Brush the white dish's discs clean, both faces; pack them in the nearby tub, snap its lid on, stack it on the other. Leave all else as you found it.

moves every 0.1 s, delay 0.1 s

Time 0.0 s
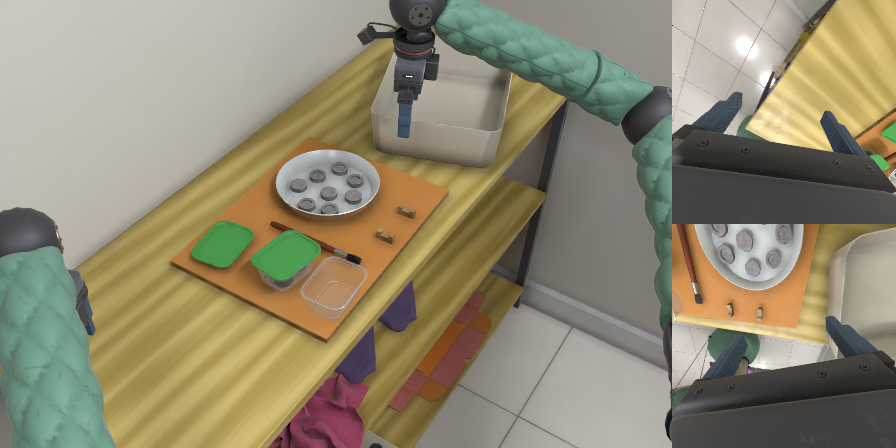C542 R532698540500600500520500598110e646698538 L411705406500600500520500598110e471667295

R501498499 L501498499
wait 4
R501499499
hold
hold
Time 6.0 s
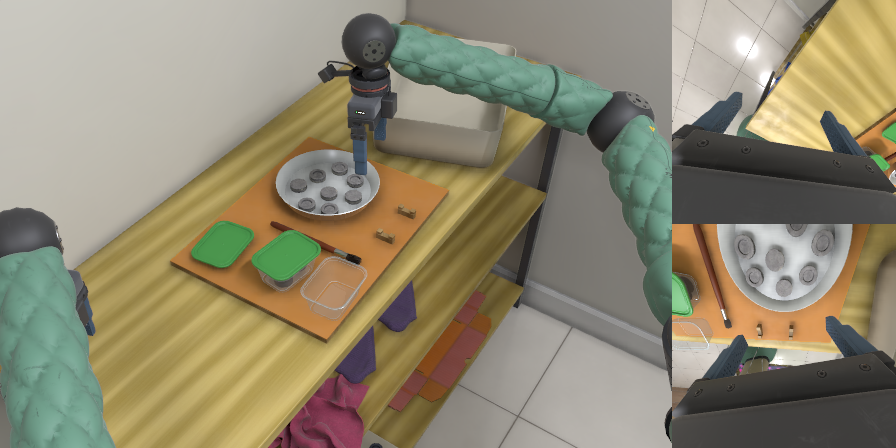C542 R515711528504599491532507594110e630701540 L412705406500600500520500598110e471667295

R497497496e489498501
R497496496501501499500e490497500 Le500503510
R497496496e490498501
R497496496e490498500 L501498499
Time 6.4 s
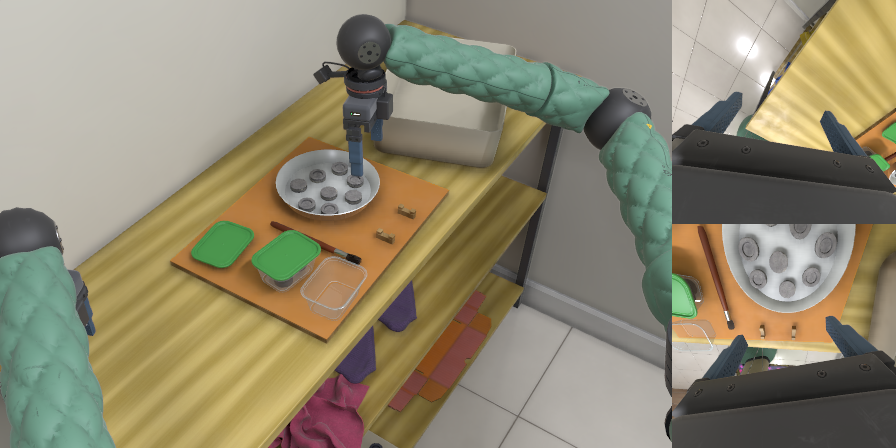C542 R513710527505600492533506594110e628699540 L412705406500600500520500598110e471667295

R498496496501500500500e491497500 Le500503510
R498496497e492498499
R498496497501501500500e490498499
R498496497e491497499
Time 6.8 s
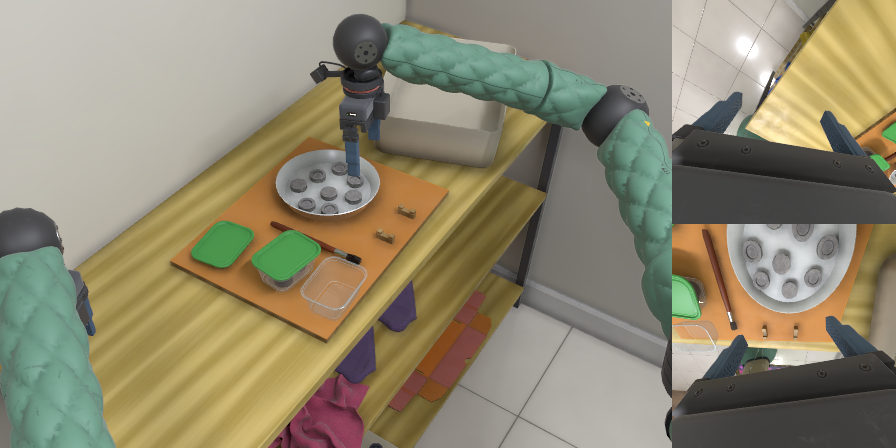C542 R512709526506600493533505594110e627697540 L412704406500600500520500598110e471666295

R499496497e491497499
R499496497501500499500e492497499
R499496497e491497500
R499495498501501500500e492495499
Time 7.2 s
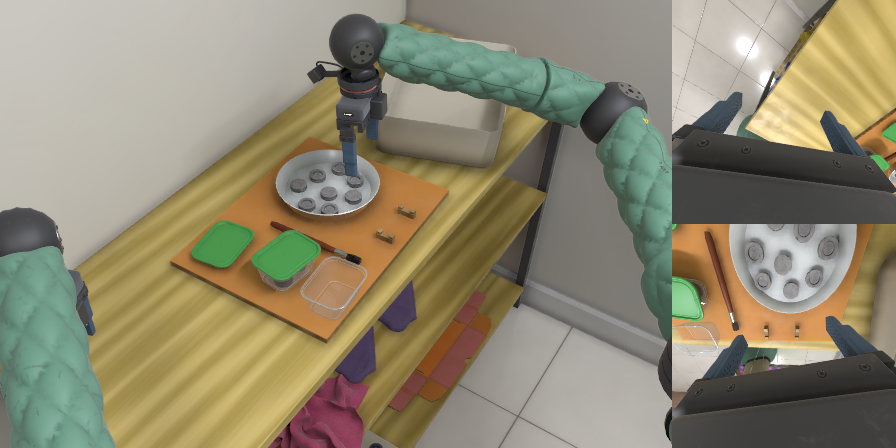C542 R511708525506600494534504594110e626696540 L412704406500600500520500598110e471667295

R499496498501501500500
hold
R500497498
R500497498501500500500e494496499
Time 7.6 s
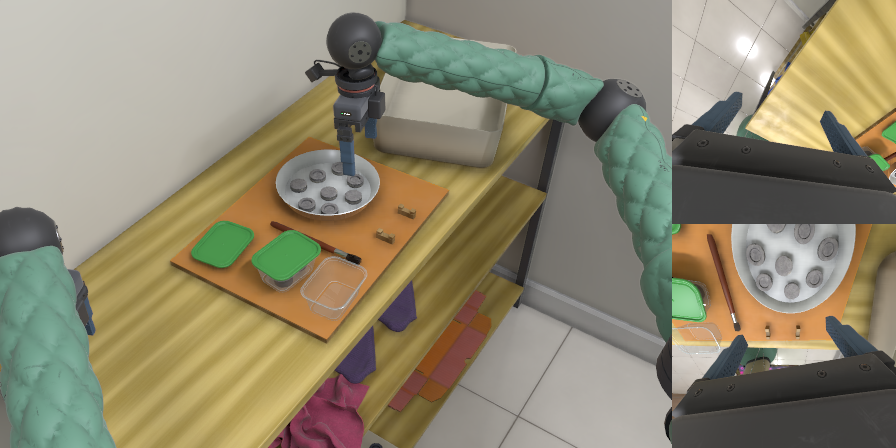C542 R510708525507600495535503594110e625695540 L412704406500600500520500598110e471667295

R500496498
R500495498501501500500
hold
hold
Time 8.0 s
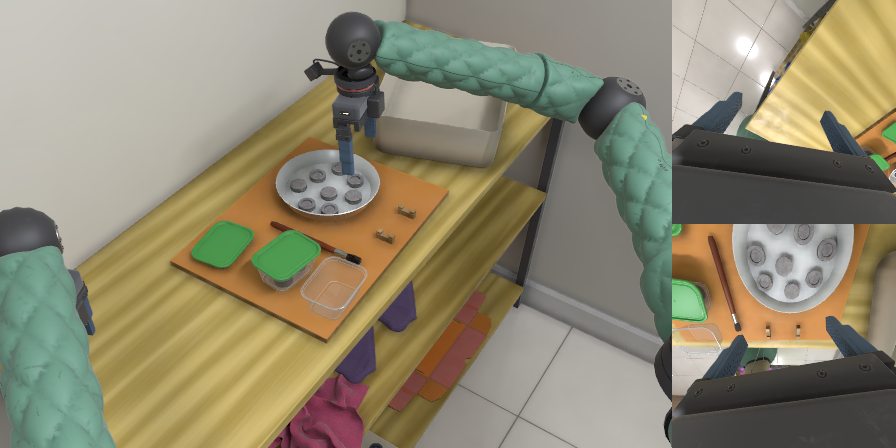C542 R510707525507600496535502594110e625693539 L412704406500600500520500598110e471667295

R500497499
Re495497500
hold
hold
R501498499
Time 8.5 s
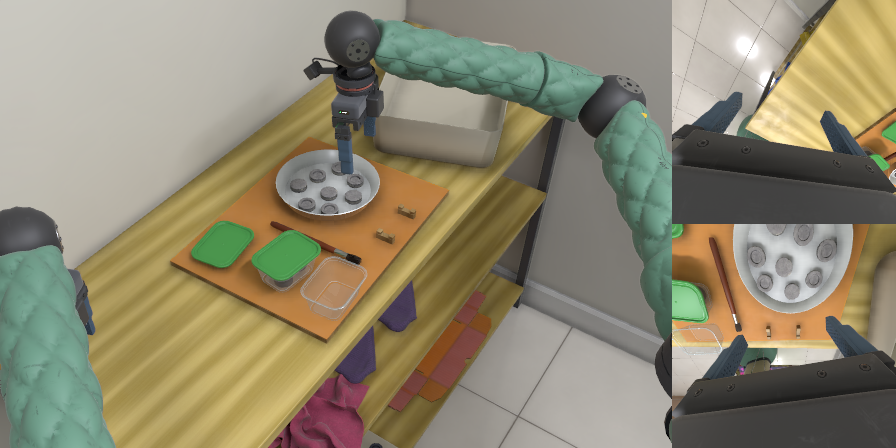C542 R510707525507600496535502594110e625693539 L412704406500600500520500598110e471666295

hold
hold
R501498498
hold
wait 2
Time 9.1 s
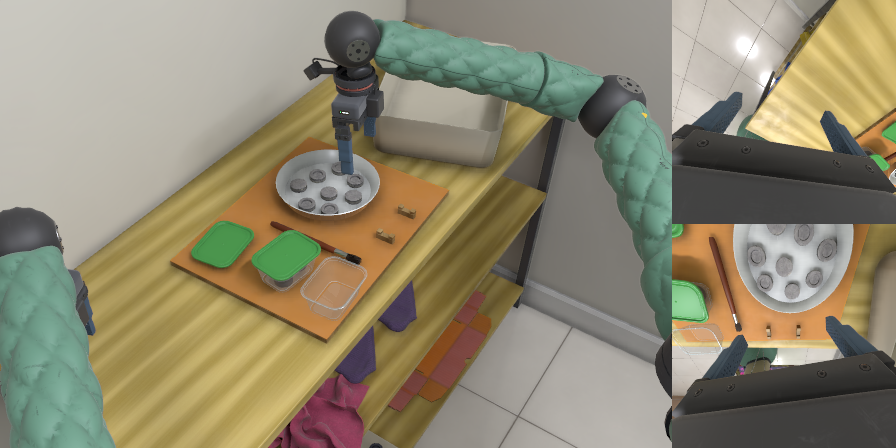C542 R510707525507600496535502594110e625693539 L412704406500600500520500598110e471666295

hold
R501497499
R502496498
hold
R501497498
hold
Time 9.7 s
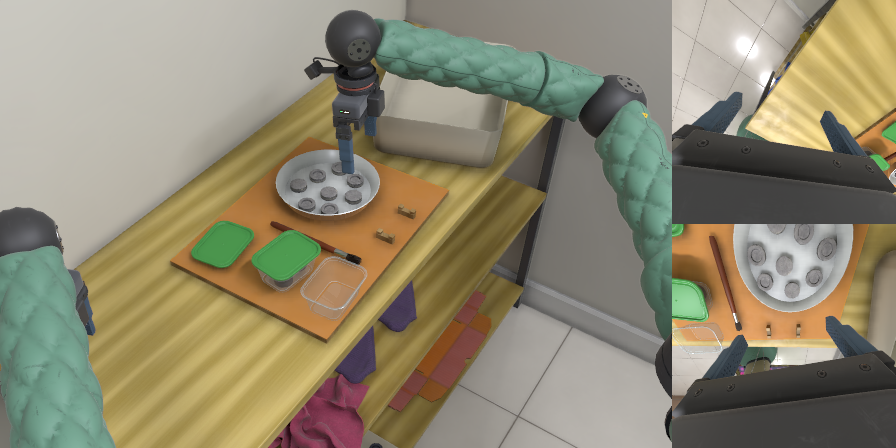C542 R510706525507600496535502594110e625692540 L412705406500600500520500598110e471666295

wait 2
R499498498 L501498497 B500500499
R498498496 L500498495 B500500498
R496498495 L499499493500499500500 B500500497
R494498494501499500500 L498499490 B500500495
R492498493 L498498488500498500500 B500500493
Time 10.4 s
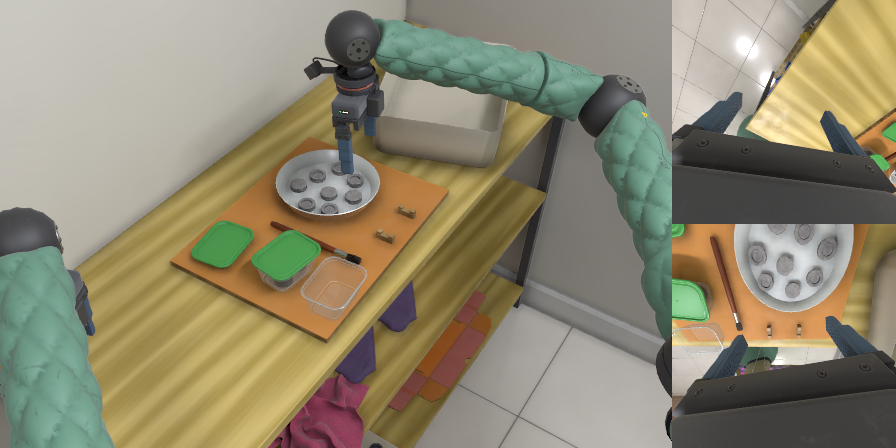C542 R509706524507600496536501593110e625692540 L412705406500600500520500598110e470667294

R491498492500498500500 L497498486 B500500492
R489498491500498500500 L497498484500498500500 B500500491
R487498489500498500500e482496499 L497499482500498500500 B500500490
R486498488500497500500 L496498481500498500500 B500500488
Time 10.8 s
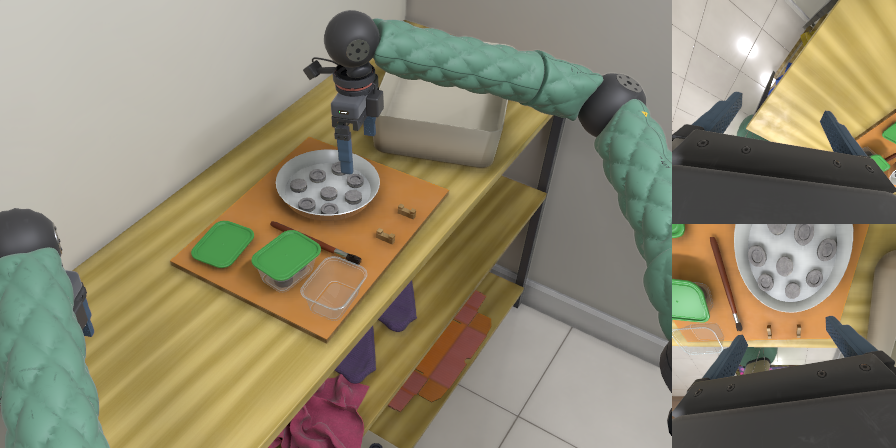C542 R509706524507600496536501593110e625691540 L411705406500600500519500598110e469667293

R484498487500497500500 L495498478500497500500 B500500487
R482499486500497500500 L495498476501497500500 B500500486
R480498485500497500500 L494499474501497500500 B500500485
R479498484500497500500 L494499472500497500500 B500500483
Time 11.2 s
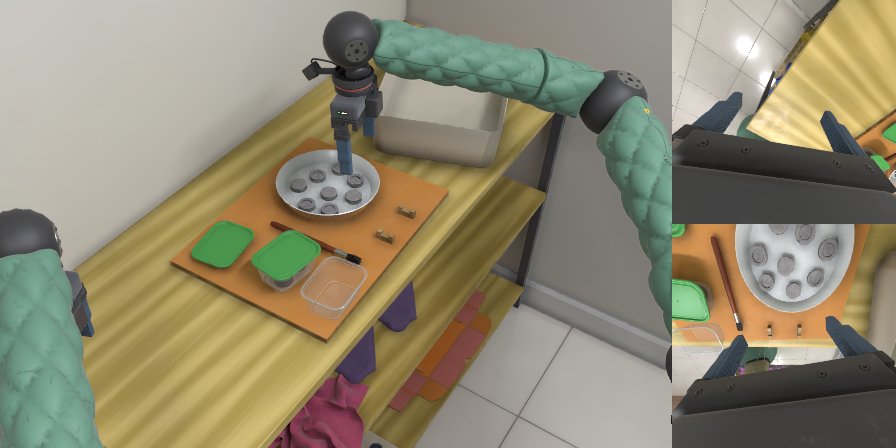C542 R509706524507600496535501594110e625690539 L411705405500600500519500598110e466668291

R479498483500496500500 L494498472500496500500e499502487 B500500482
R478498483500496500500 L493498471500496500500e500501485 B500500481
R476498481500496501500 L492497467500496500500 B500500480
R474498480500496501500e469496497 L492499466500496500500 B500500480
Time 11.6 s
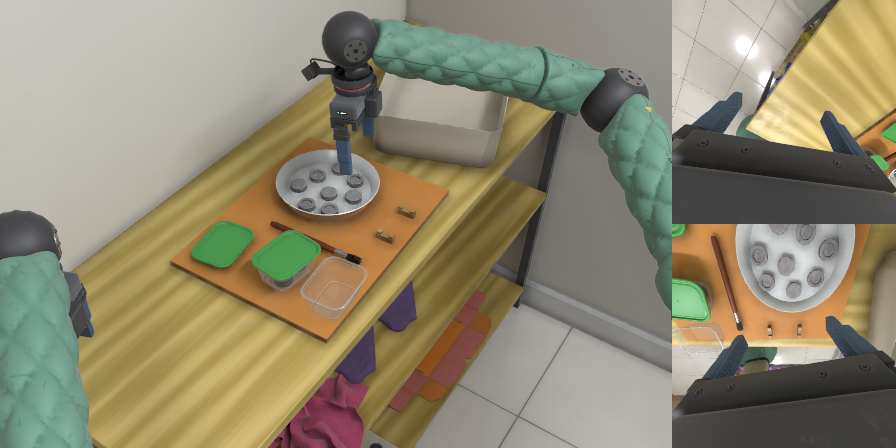C542 R509706524508600496535501594110e625688539 L411704405500600500519500598110e463668290

R473498480500496500500e466494496 L492499465500496500500 B500500479
R473498479500495500500 L492498464500495500500 B500500478
R471499478500495500500 L492499462500495500500 B500500477
R471498478500495500500 L491498463500495500500e500503478 B500500477
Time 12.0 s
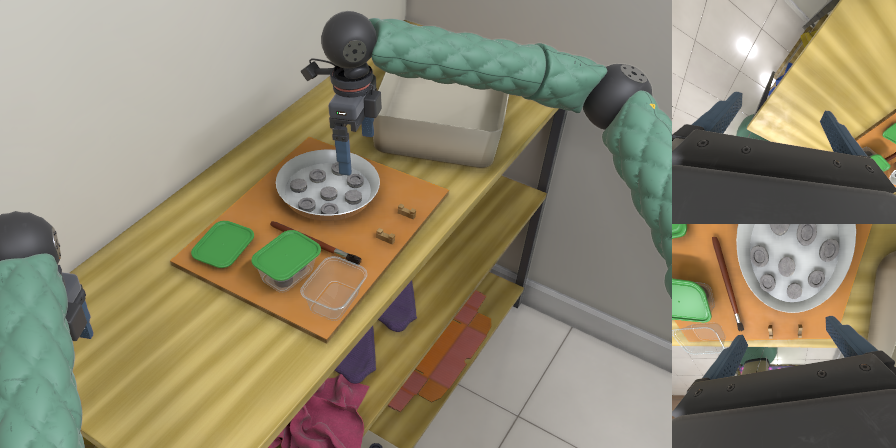C542 R509706524507600496535501594110e626686538 L411705405500600500519500598110e460669288

R471498478501495500500 L491499462500495500500e500502478 B500500476
R470498477501495501500 L491498461500495500500e500505477 B500500475
R469498476500495501500 L491498459500495500500e500506476 B500500475
R469498477500495500500 L490498460500495500500e501505475 B500500476
